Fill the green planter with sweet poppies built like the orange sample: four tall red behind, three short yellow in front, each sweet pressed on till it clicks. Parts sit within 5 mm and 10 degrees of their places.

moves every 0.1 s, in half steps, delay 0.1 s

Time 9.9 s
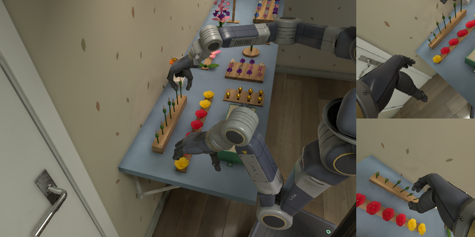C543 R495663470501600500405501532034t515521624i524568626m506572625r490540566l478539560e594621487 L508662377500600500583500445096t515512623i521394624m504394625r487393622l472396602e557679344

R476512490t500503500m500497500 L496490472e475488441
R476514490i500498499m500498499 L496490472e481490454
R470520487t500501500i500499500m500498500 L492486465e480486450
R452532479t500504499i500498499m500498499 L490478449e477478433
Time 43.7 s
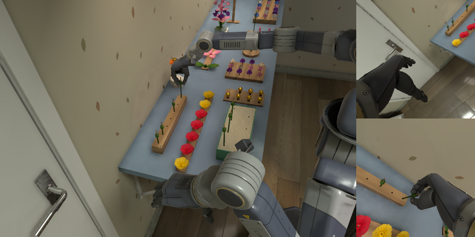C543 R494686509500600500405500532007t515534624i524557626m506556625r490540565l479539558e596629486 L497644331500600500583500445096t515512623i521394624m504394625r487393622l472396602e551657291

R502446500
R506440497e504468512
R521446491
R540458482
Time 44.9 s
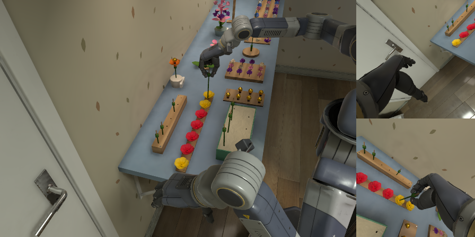C543 R527666492499600501405499533007t515534624i524557626m506556625r490540565l479539558e629625500 L497644331500600500583500445096t515512623i521394624m504394625r487393622l472396602e551657291

R590506454e572514495
R580508457e564514492
R562510466e547512491
R539508478e531508493
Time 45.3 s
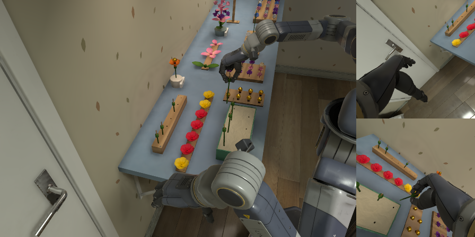C543 R545667483499600500405499533007t515534624i524557626m506556625r490540565l479539558e646628499 L497644331500600500583500445096t515512623i521394624m504394625r487393622l472396602e551657291

R519504489
hold
R502500500
hold
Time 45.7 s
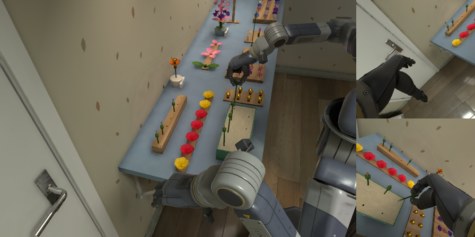C543 R552669479500600500405500532007t515534624i524557626m506556625r490540565l479539558e650629498 L497644331500600500583500445096t515512623i521394624m504394625r487393622l472396602e551657291

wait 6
R502500498
hold
hold
R502500500
hold
hold
R504504499
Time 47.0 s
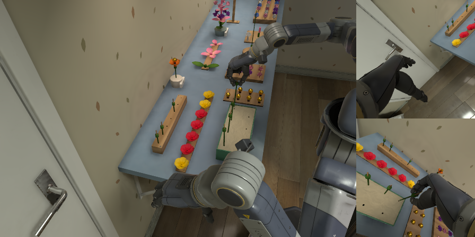C543 R552669479500600500405500532007t515534624i524557626m506556625r490540565l479539558e650629498 L497644331500600500583500445096t515512623i521394624m504394625r487393622l472396602e551657291

R506508497
R506508497
R504506497
R502506500
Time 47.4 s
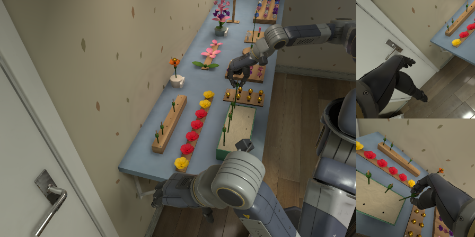C543 R553671478500600500405500532007t515534624i524557626m506556625r490540565l479539558e651630498 L497644331500600500583500445096t515512623i521394624m504394625r487393622l472396602e551657291

R502508500
hold
hold
hold
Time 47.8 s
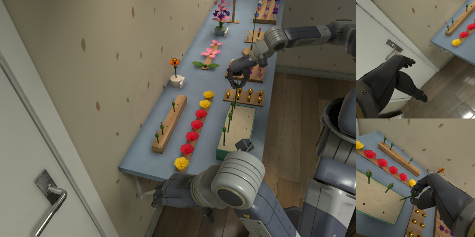C543 R553672478500600500405500532007t515534624i524557626m506556625r490540565l479539558e651631497 L497644331500600500583500445096t515512623i521394624m504394625r487393622l472396602e551657291

R500510500
R500520500
R500528500
R500534500
